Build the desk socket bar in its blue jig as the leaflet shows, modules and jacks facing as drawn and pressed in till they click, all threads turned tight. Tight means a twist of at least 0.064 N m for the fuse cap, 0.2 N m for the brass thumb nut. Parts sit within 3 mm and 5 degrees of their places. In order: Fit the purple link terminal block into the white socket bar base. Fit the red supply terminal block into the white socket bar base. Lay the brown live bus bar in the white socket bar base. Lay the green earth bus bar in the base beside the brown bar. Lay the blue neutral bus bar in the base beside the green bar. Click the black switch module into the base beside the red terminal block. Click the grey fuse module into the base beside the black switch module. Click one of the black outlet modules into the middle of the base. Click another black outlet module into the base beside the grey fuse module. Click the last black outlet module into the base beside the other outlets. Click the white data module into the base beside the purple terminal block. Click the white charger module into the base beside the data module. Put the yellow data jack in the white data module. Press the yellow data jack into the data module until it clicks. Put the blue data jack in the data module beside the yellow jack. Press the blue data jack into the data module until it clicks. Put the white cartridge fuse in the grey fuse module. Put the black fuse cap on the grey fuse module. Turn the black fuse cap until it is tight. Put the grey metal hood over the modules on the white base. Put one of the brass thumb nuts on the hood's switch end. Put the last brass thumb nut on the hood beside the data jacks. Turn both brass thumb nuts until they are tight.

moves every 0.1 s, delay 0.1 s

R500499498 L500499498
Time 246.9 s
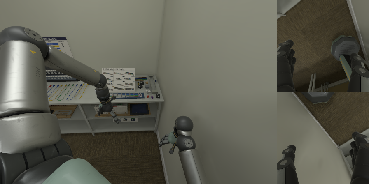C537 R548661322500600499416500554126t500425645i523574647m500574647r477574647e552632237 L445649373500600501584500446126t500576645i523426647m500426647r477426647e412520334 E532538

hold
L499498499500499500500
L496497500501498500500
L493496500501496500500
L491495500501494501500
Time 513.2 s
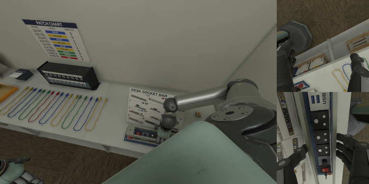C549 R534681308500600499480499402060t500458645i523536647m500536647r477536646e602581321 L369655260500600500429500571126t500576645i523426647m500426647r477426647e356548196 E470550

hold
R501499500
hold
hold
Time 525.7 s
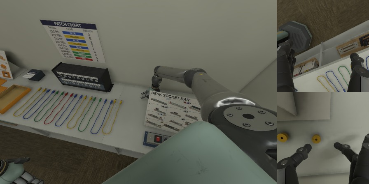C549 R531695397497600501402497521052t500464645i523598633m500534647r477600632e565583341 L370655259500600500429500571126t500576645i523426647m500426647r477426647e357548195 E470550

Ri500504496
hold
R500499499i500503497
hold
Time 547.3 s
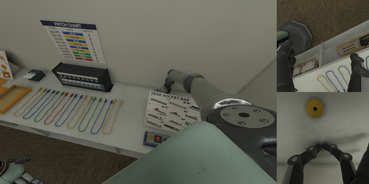C549 R559703413497598517400496504000t500489645i523603629m500505647r477601631e564590339 L369655260500600500429500571126t500576645i523426647m500426647r477426647e356548196 E470550

R500481497500490500500t500490501m500512500
R502477496499480500500t500488500m500513500
R502481492498470500500t500488500m500513500
R501485491498463500500t500488500m500513500
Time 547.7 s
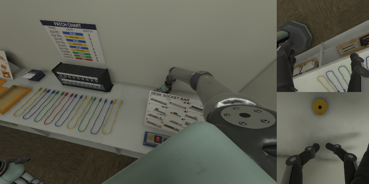C549 R559696412494599515402497482020t500480645i523603629m500518646r477601631e573583339 L369655259500600500429500571126t500576645i523426647m500426647r477426647e356548195 E470550

R501489491498459499500t500488500m500513500
R501490491498458499500t500489500m500511500
R501490490498458498500
R501491489498458498500
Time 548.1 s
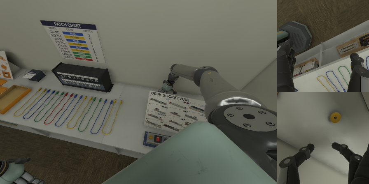C549 R559692408489599506430497429046t500468645i523603629m500532647r477601631e573578341 L369655259500600500429500571126t500576645i523426647m500426647r477426647e356548196 E470550

R501491489499458498500
R501492489499458498500
R501494489499458497500
R500496489500459497500
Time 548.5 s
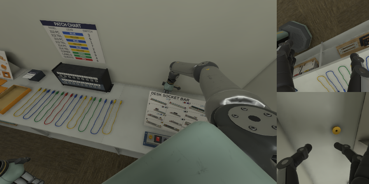C549 R559689404491600498486496401052t500465645i523603629m500534646r477601631e571574343 L369655259500600500429500571126t500576645i523426647m500426647r477426647e356548196 E470550

R500497488500458498500
R501499487501458498500
R501501487501458498500
R501502487502458498500
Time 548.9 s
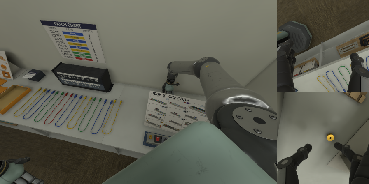C549 R560688399497600495548496412052t500465645i523603629m500534646r477601631e573569344 L369655259500600500429500571126t500576645i523426647m500426647r477426647e356548195 E470550

R501504487502458498500
R501505488502459499500e506499498
R500506490502461499500e506502497
R501509492502473499500e503506498
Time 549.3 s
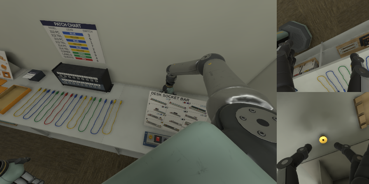C549 R560691395503600497590496456052t500465645i523603629m500534646r477601631e576567343 L369655259500600500429500571126t500576645i523426647m500426647r477426647e356548196 E470550

R500512494501486500500e499510498
R501509496
R500503498
hold
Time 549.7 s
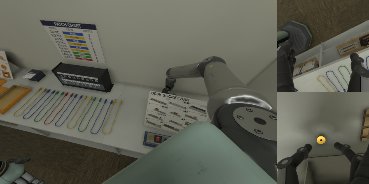C549 R560695393504600499597496475052t500465645i523603629m500534646r477601631e576570342 L369655259500600500429500571126t500576645i523426647m500426647r477426647e356548196 E470550

hold
R500505500t500501500m500499500
R499511500t500505500m500496500
R499513499m500495500
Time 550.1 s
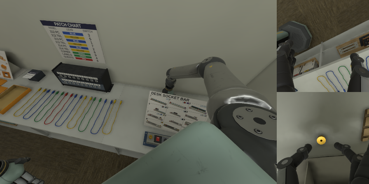C549 R560697393503600499597497474051t500465645i523603629m500534646r477601631e574572343 L369655259500600500429500571126t500576645i523426647m500426647r477426647e356548196 E470550

R499513499t500505500m500495500
R500512500t500506500m500495500
R501510499t500506500m500495500
R500505499t500506500m500495500
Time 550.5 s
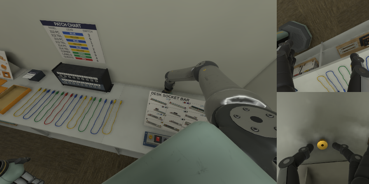C549 R559702393503600499597496474040t500470645i523603629m500528647r477601631e571576342 L369655259500600500429500571126t500576645i523426647m500426647r477426647e356548196 E470550

Rt500506500m500495500
Rt500506500m500495500
Rt500506500m500495500
Rt500506500m500495500
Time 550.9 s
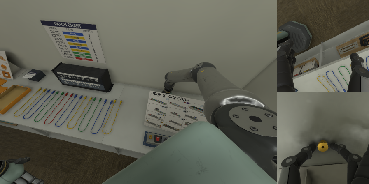C549 R559703393503600499597497474029t500476645i523603629m500523646r477601631e571577342 L369655259500600500429500571126t500576645i523426647m500426647r477426647e356548196 E470550

Rt500506500m500495500
R502500498500500500500t500503500m500498500
Rt500508497i500499501m500489496r500501499
Rt500515493i500496504m500477490r500498502
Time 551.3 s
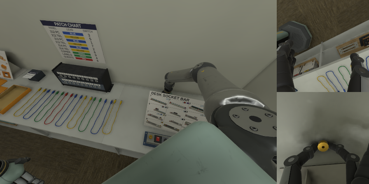C549 R559703393503600499597497474023t500479646i523603629m500520647r477601631e571577342 L370655259500600500429500571126t500576645i523426647m500426647r477426647e356548196 E470550

Rt500521490i500494505m500469484r500494505
R501498499i500493506r500492506
R500490500i500494505m500469485r500492506
R500480500t500519492i500494505r500494504
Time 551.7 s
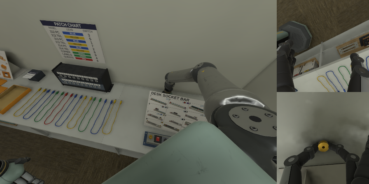C549 R560703393503600499597497474019t500482644i523597634m500519646r477594636e572575342 L369655259500600500429500571126t500576645i523426647m500426647r477426647e356548196 E470550

R499472498500498500500i500493505r500494504
R496466497500497500500r500494504
R493456497500495500500r500494504
R491448496500492500500i500497502
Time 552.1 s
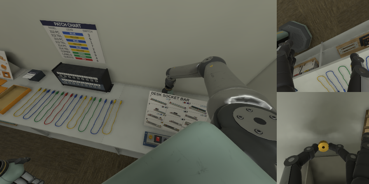C549 R558690393503600500597497477019t500482644i523590639m500518646r477588641e580565342 L369655259500600500429500571126t500576645i523426647m500426647r477426647e356548196 E470550

R490443495500491500500
R490442495499491500500i500497502r500500499
R490442495499491500500
R490442495499491500500r500500499e509474496
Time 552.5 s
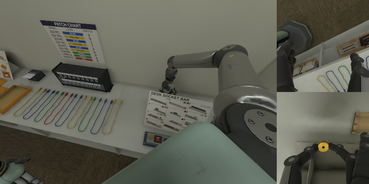C549 R554666391503600500600497491019t500482644i523587641m500518646r477584643e588552339 L369655259500600500429500571126t500576645i523426647m500426647r477426647e356548196 E470550

R489441495499491500500r500496502e507474496
R489442495499491500500r500494503e503477497
R490444496499491500500
R491448496500492500500
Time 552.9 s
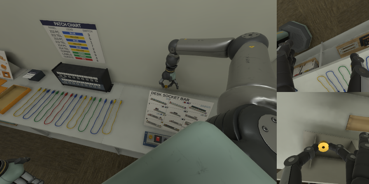C549 R549640390503600501600497504019t500482644i523586642m500518646r477581644e592542336 L369655259500600500429500571126t500576645i523426647m500426647r477426647e356548196 E470550

R493461496500494499500e495483501
R495473497499496499500e493483502
R498486498499498500500e494490502
hold
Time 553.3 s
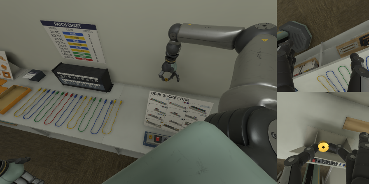C549 R546626389503600500599497513019t500482644i523586642m500518646r477579645e592536336 L369655260500600500429500571126t500576645i523426647m500426647r477426647e356548196 E470550

hold
hold
hold
R500499499 B498500493
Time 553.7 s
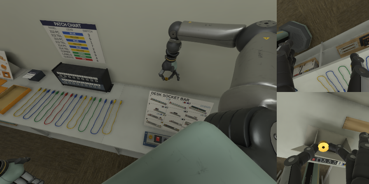C549 R546625388503600500599497513019t500482644i523586642m500518646r477579645e592536336 L369655259500600500429500571126t500576645i523426647m500426647r477426647e356548196 E470550

B495501482
B491501469
B487501457
B484502447
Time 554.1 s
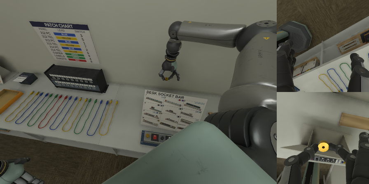C549 R547625388503600500599497513019t500482644i523586642m500518646r477579645e590536338 L370655259501600500429500571126t500576645i523426647m500426647r477426647e357548193 E470550

B482503438
B481503431
B480503426
B479503426
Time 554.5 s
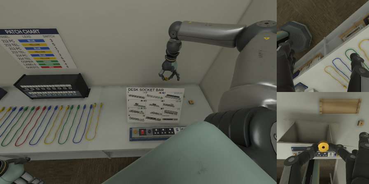C549 R546625388503600500599497513019t500482644i523586642m500518646r477579645e588536339 L369655259500600500429500571126t500576645i523426647m500426647r477426647e356548192 E470550

B479503426
B479503427
B481503432
B483502441
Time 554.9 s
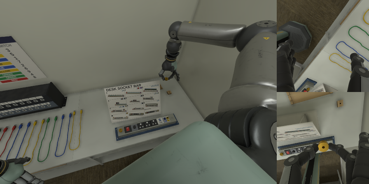C549 R546625388503600500599497513019t500482644i523586642m500518646r477579645e591536336 L369655259500600500429500571126t500576645i523426647m500426647r477426647e356548196 E470550

B486502451
B489501461
B492501473
B496500487
